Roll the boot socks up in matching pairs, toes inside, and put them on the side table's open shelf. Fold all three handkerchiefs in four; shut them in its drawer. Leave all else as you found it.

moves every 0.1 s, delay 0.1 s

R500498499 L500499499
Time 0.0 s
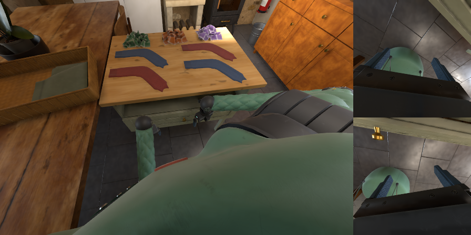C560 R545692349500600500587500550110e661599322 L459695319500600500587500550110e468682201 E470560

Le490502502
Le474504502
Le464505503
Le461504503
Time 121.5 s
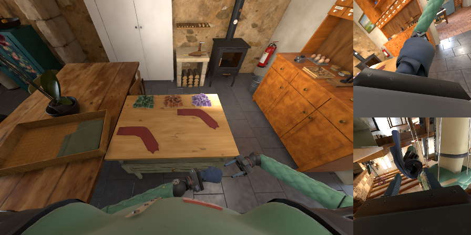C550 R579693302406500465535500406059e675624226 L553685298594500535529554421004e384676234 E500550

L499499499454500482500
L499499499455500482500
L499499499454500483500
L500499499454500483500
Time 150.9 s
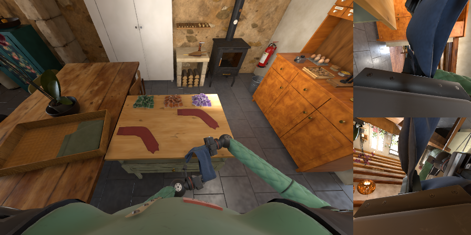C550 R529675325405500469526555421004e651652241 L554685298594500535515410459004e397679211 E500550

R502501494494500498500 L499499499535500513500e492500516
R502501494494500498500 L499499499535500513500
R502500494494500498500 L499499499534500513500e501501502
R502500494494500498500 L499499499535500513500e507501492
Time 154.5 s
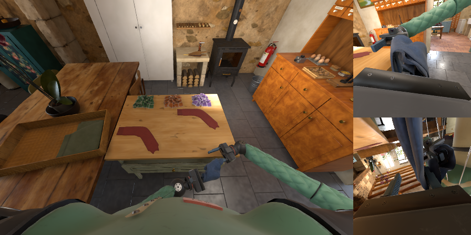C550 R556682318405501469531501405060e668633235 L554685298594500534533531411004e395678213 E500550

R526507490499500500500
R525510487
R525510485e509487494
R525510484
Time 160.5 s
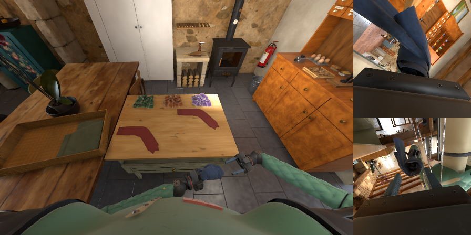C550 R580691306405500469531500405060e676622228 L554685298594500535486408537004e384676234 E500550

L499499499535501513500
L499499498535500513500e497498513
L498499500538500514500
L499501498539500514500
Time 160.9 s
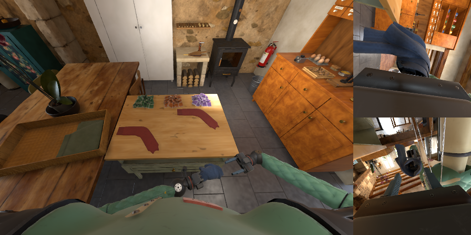C550 R580691306405500469531500405060e676622228 L554685298594500535505401485004e384676234 E500550

L499499500540500515500
L499499500539500515500
L499499499538500514500
L499499499533500512500
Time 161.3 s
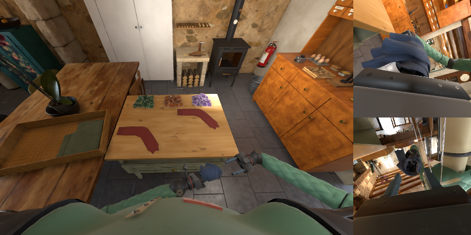C550 R580691306405500469531500405060e676622228 L554685298594500534524429434004e384676235 E500550

L499499499526500509500
L499499499515500506500
hold
L499498499
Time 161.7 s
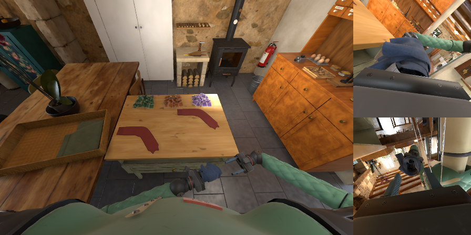C550 R580691306405500469531500405060e676622228 L554685298594500534530450419004e384676234 E500550

hold
hold
hold
hold
L499499499501500500500
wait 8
R498498499500500500503
R496497499500499500511
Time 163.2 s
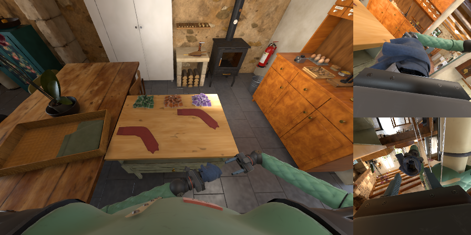C550 R580691306405500469531500405060e676622228 L553685298594500534530450419004e384676234 E500550

R492496498
R488495498500499500511
R485494497
R484493497501499500512
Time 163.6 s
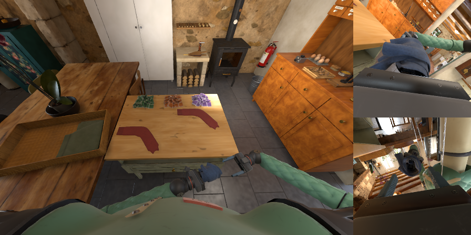C550 R576690306406500467533500406082e675623228 L553685298594500534530450419004e384676234 E500550

R483493496
R482494496500499500506
R482495496
R482495495500499500500
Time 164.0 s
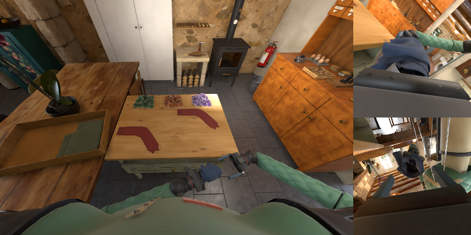C550 R569688304406500466534500406100e674625228 L554685298594500534530450419004e385676234 E500550

R482497494
R482498493
R482498493
R482498493
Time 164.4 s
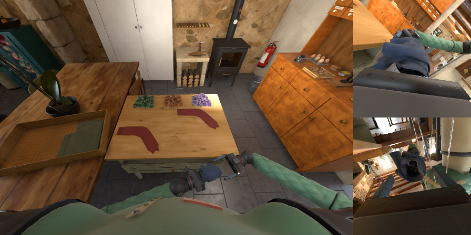C550 R561687302406500465535500406100e672628228 L554685298594500534530450419004e385676234 E500550

R485499494
R487499494
R491499496
R494499497
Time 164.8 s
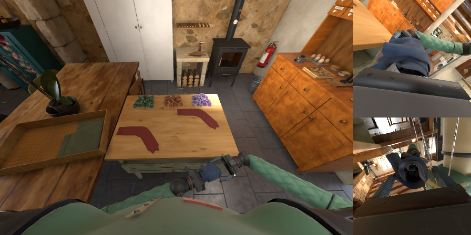C550 R555687300406500465535500406100e671630227 L554685298594500534530450419004e385676234 E500550

hold
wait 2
R499498499500500500470
hold
hold
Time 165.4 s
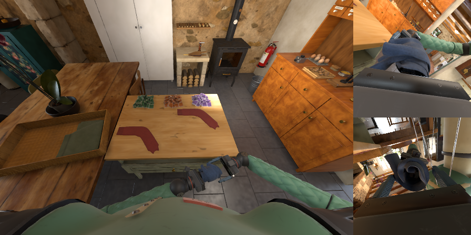C550 R554687300406500465535500406100e671630227 L554685298594500534530450419004e385676234 E500550

hold
hold
hold
R500499499500500500490
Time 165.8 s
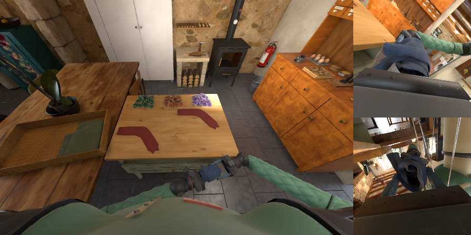C550 R554687300406500465535500406070e671630227 L554685298594500534530450419004e385676234 E500550

R500499499500500500490
R499499499500500499490
R499499499500500499490
R499499499501500500490
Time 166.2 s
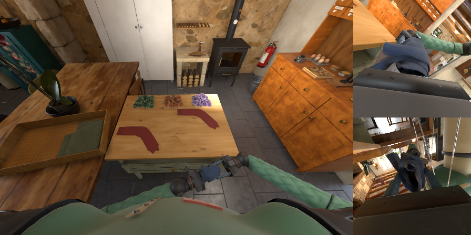C550 R555687299406500465535500406060e671630227 L554685298594500534530450419004e385676234 E500550

R499499499501500500490
R499498500500500500500
R499498500500500500503
hold
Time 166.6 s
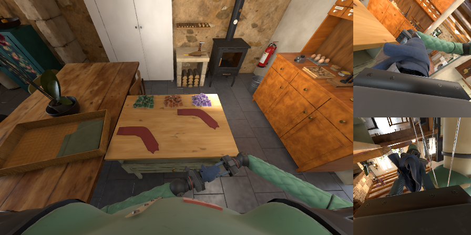C550 R555687300406500465535500406042e671630228 L554685298594500534530450419004e385676234 E500550

R499499499500500500490
R499499499500500500490
R499499499500500500490
R499499499500500500490
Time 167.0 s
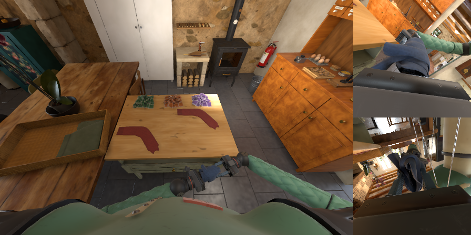C550 R555687300406500465535500406032e671630228 L554685298594500534530450419004e385676234 E500550

R499498499500500500490
hold
hold
hold
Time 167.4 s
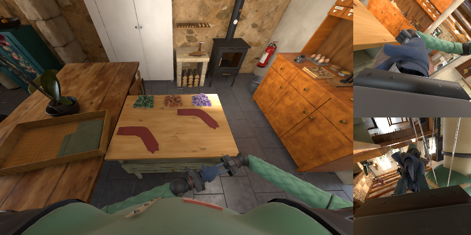C550 R555687300406500465535500406025e671630228 L554685298594500534530450419004e385676234 E500550

R498499499500500500490
R498499499500500500490
R498499498500500500493
hold
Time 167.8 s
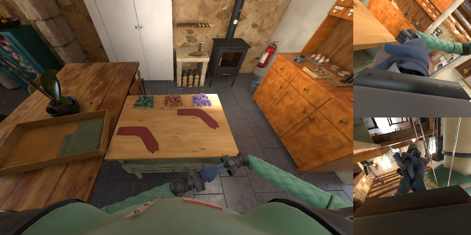C550 R555687300406500465535500406016e671630227 L553685298594500534530450419004e384676234 E500550

hold
hold
hold
hold
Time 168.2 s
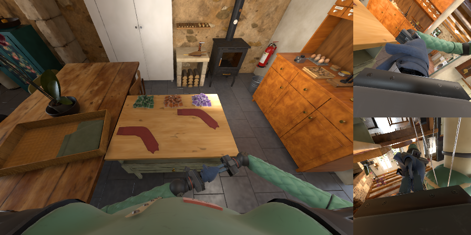C550 R555687300406500465535500406009e671630227 L553685298594500534530450419004e384676234 E500550

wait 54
R499499498 L500498500500500500513
R499499498500499499500 L500498500500500499500
R500499498 L500499500497500498500
R500499499 L500499500493500497500
R500499499 L500499500490500496500
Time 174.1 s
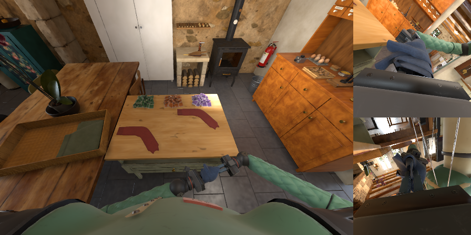C550 R555687300406500465535500406009e671630228 L553685298594500534529447420015e384676235 E500550

L500498500488500495496
L500499500486500495500
R499498499 L499499500485500495493
R500498499501500500495 L499499499485500494500
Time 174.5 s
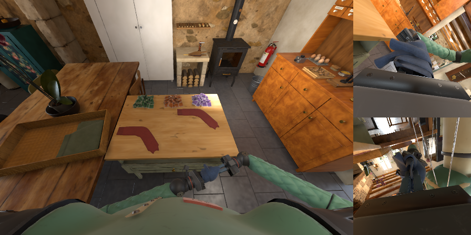C550 R555687300406500465535500406008e671629228 L554685298594500534525431432008e384676235 E500550

L500498499486500494500
R501499500500500500500 L500499499488500495500
R502499501 L499499499490500497500
R504499501 L499499499493500498500
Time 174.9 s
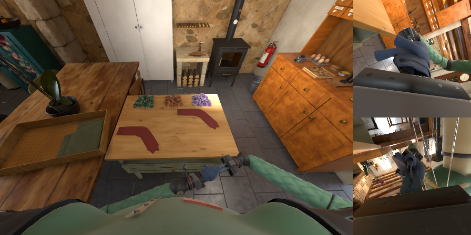C550 R556687300406501465535500406006e671629228 L554685298594500534519418446008e384676235 E500550

R505499501 L499498499495500498505
R506499502
R507498503
R508498503
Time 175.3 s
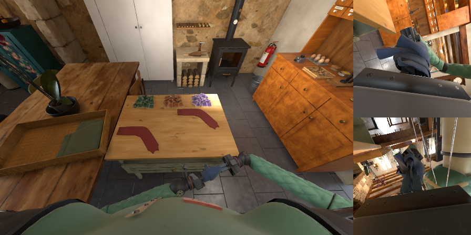C550 R559687301406500465535500406006e672628228 L554685298594500534517414453012e385676234 E500550

R508499502 L499499499500500500497
R508499502
R507499502
R506499502
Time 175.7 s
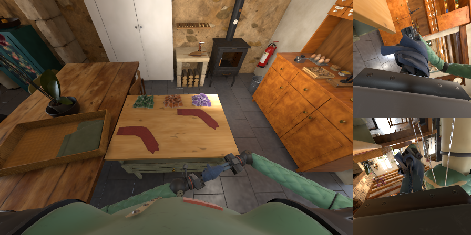C550 R562687302406500465535500406006e673627228 L554685298594500534517414453009e385676234 E500550

R505499501
R503498501
R501498500
hold
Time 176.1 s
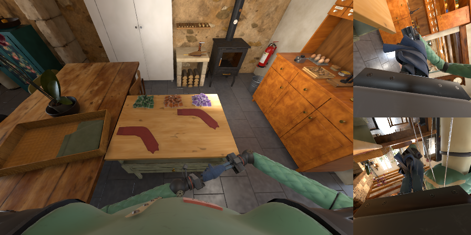C550 R564687303406500465535500406006e673626229 L554685298594500534517414453009e385676234 E500550

R500499499
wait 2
R497498498 L499499499500500500495
R495498498
R493499497
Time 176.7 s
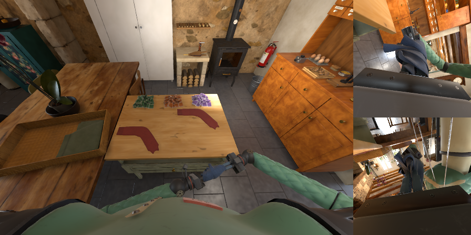C550 R564687303406500465535500406006e673626228 L554685298594500534518414453004e385676234 E500550

R491499496500501501500 L499498499
R490499496
R489499495500500500500
R489498495
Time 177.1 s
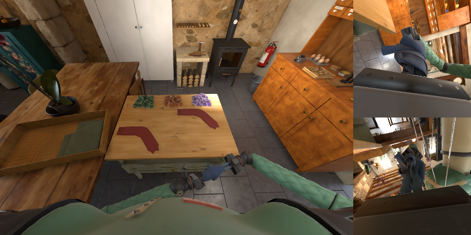C550 R561687302406499466534500406006e672628228 L554685298594500534518414453004e385676234 E500550

R489498495500500500514
R491499496
R493499497500500500540
R496499498500500500530
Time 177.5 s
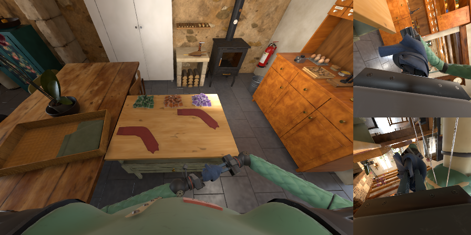C550 R557687300406499465535500406030e671629227 L554685298594500534518414453004e385676234 E500550

hold
hold
R499498499501500499520
R500498500
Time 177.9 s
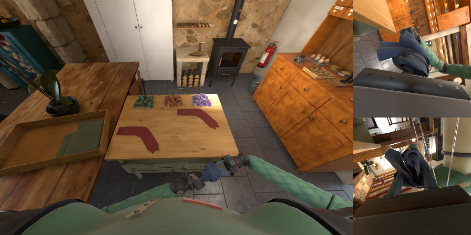C550 R556687300406499465535500406050e671630227 L554685298594500534518414453004e385676234 E500550

R501499500500500500500
hold
hold
R499498499
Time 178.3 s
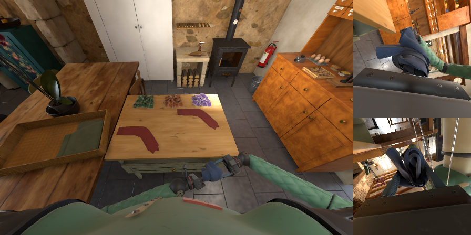C550 R557687300406500465535500406070e671629227 L554685298594500534518414453004e385676234 E500550

hold
hold
R502499500
R506500501500500500496
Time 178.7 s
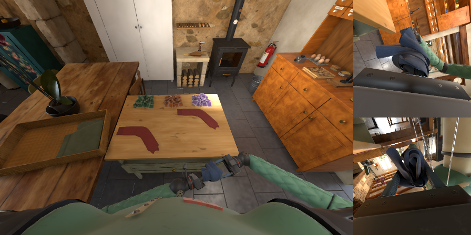C550 R557687300406500465535500406070e671629227 L554685298594500534518414453004e385676234 E500550

R512501503
R517502505500500500490
R523503507500500500497
R526504508
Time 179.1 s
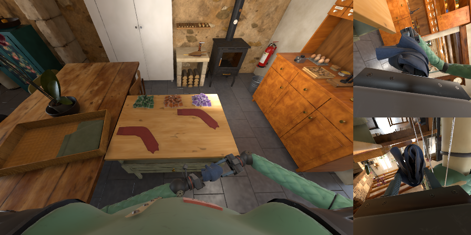C550 R563688302406500465535500406060e672628228 L554685298594500534518414453004e385676234 E500550

R524503507e505492506
R520502505500500499497e504493506
R514501504
R508501502
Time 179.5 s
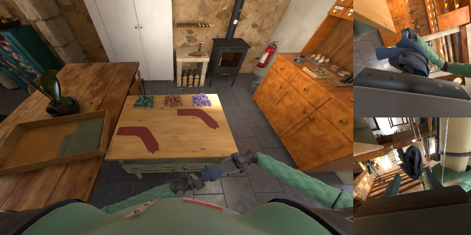C550 R573690305406500465535500406060e674625229 L554685298594500534518414453004e385676234 E500550

hold
hold
hold
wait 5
L499499499490500496500
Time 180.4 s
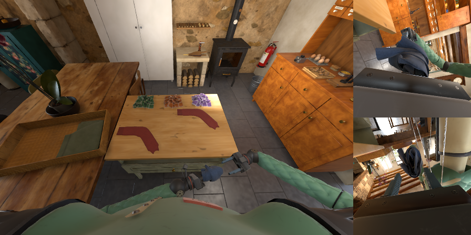C550 R575691306406500465535500406060e675624229 L554685298594500534518414453004e385676234 E500550

L499499499479500491500
L499499499467500487500
L499499500458500484500
L499498499452500482500
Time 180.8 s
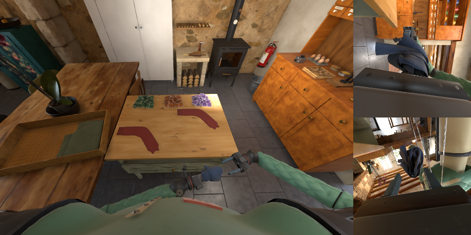C550 R575691306406500465535500406060e675624229 L554686298594500534500400498004e384676236 E500550

R500498499 L499498499453500483500
L499499499453500483500
L499499499457500483500
L499499499455500483500e499500510
